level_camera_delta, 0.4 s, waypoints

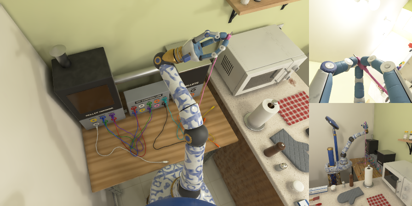R 230 470 513, 82 -55 -12, 55 83 -8, 10, tips 0 -16 147, 12 2 146, -11 3 146. Base. Camera 1335, -1 87 49, 100 1 0

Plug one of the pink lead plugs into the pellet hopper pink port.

R500500500500500500490t500501500i484499492m516498492 B500500500
